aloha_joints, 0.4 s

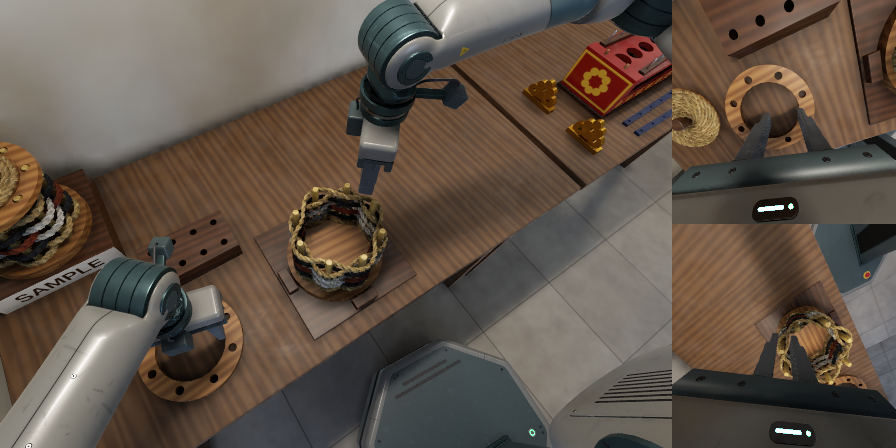R joints 103 -1 -97 88 -77 84 32, 544 134 186, 1 0 -100, -82 58 -1, 22. L joints 104 80 -118 118 85 -76 30, 454 488 48, 0 1 -100, -13 -99 -1, 50. Torso joints 667. Base. Camera 267 362 701, 39 -24 -89, -45 -89 5
[1.808, 1.401, -2.053, 2.059, 1.476, -1.335, 0.531, 0.39, 1.798, -0.009, -1.689, 1.532, -1.346, 1.460, 0.559, 0.17, 0.667, 0.000, 0.000, 0.000]

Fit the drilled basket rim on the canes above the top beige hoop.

[1.818, 1.334, -2.087, 2.142, 1.461, -1.309, 0.678, 0.39, 1.843, 0.104, -1.656, 1.455, -1.301, 1.544, 0.381, 0.17, 0.665, 0.000, 0.000, 0.000]
